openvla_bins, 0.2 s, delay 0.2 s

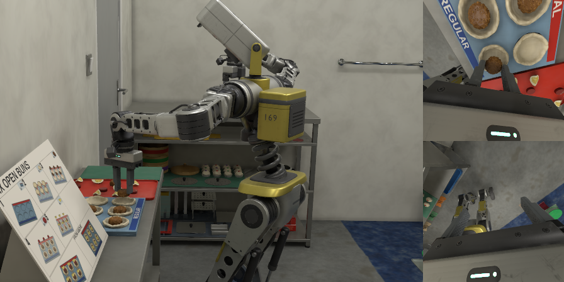R 90 -191 2280, -3 98 21, 52 -17 84, 110. L -269 145 1692, -2 98 21, -88 -12 46, 35. Camera 1429, 3 -98 -21

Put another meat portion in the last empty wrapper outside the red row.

128 128 128 128 128 128 255 128 137 130 128 128 128 72
